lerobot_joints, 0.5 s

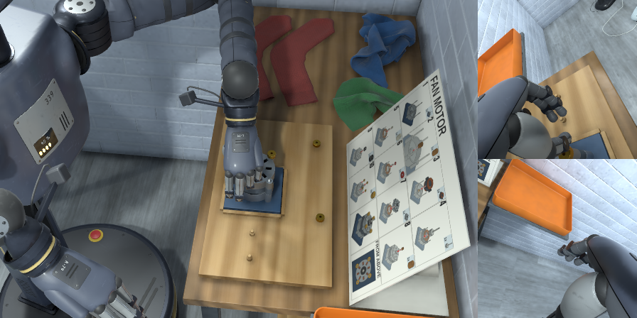R joints 99 76 -65 136 -96 93 -121, 404 -272 277, 0 0 -100, 100 0 0, 96, tips 15 -12 123, 21 106 124, 4 106 125, -13 107 122, -28 104 102. L joints 86 56 -89 121 87 -52 0, 449 111 116, 0 0 -100, -41 91 0, 21, tips 16 -31 123, 24 -67 125, 6 -67 125, -10 -40 66, -21 -39 60. Torso joints 629. Camera 721 -523 1049, -24 58 -78, 92 38 0
{"right_j1.pos": 98.9, "right_j2.pos": 75.6, "right_j3.pos": -64.9, "right_j4.pos": 135.9, "right_j5.pos": -96.2, "right_j6.pos": 93.3, "right_j7.pos": -121.4, "right_grip.pos": 100, "right_thumb_x.pos": 14.9, "right_thumb_y.pos": -12.0, "right_thumb_z.pos": 123.1, "right_index_x.pos": 21.1, "right_index_y.pos": 105.6, "right_index_z.pos": 124.2, "right_middle_x.pos": 3.9, "right_middle_y.pos": 106.3, "right_middle_z.pos": 125.3, "right_ring_x.pos": -12.5, "right_ring_y.pos": 106.7, "right_ring_z.pos": 121.6, "right_little_x.pos": -28.1, "right_little_y.pos": 104.4, "right_little_z.pos": 102.2, "left_j1.pos": 85.9, "left_j2.pos": 55.8, "left_j3.pos": -88.7, "left_j4.pos": 121.2, "left_j5.pos": 87.0, "left_j6.pos": -52.3, "left_j7.pos": -0.3, "left_grip.pos": 22, "left_thumb_x.pos": 15.5, "left_thumb_y.pos": -31.3, "left_thumb_z.pos": 123.1, "left_index_x.pos": 23.9, "left_index_y.pos": -67.0, "left_index_z.pos": 125.0, "left_middle_x.pos": 6.5, "left_middle_y.pos": -67.5, "left_middle_z.pos": 125.1, "left_ring_x.pos": -10.2, "left_ring_y.pos": -40.5, "left_ring_z.pos": 66.1, "left_little_x.pos": -21.2, "left_little_y.pos": -39.2, "left_little_z.pos": 59.8, "t1.pos": 628.7}

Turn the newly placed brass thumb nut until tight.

{"right_j1.pos": 98.9, "right_j2.pos": 75.3, "right_j3.pos": -65.0, "right_j4.pos": 135.8, "right_j5.pos": -96.4, "right_j6.pos": 93.4, "right_j7.pos": -121.3, "right_grip.pos": 100, "right_thumb_x.pos": 14.9, "right_thumb_y.pos": -12.0, "right_thumb_z.pos": 123.1, "right_index_x.pos": 21.1, "right_index_y.pos": 105.6, "right_index_z.pos": 124.2, "right_middle_x.pos": 3.9, "right_middle_y.pos": 106.3, "right_middle_z.pos": 125.3, "right_ring_x.pos": -12.6, "right_ring_y.pos": 106.7, "right_ring_z.pos": 121.6, "right_little_x.pos": -28.2, "right_little_y.pos": 104.3, "right_little_z.pos": 102.2, "left_j1.pos": 85.2, "left_j2.pos": 59.5, "left_j3.pos": -88.2, "left_j4.pos": 121.4, "left_j5.pos": 89.5, "left_j6.pos": -52.3, "left_j7.pos": -4.6, "left_grip.pos": 31, "left_thumb_x.pos": 17.1, "left_thumb_y.pos": -22.4, "left_thumb_z.pos": 125.1, "left_index_x.pos": 23.8, "left_index_y.pos": -66.5, "left_index_z.pos": 124.9, "left_middle_x.pos": 6.5, "left_middle_y.pos": -67.6, "left_middle_z.pos": 125.1, "left_ring_x.pos": -10.3, "left_ring_y.pos": -40.5, "left_ring_z.pos": 65.3, "left_little_x.pos": -21.5, "left_little_y.pos": -39.2, "left_little_z.pos": 60.0, "t1.pos": 628.6}
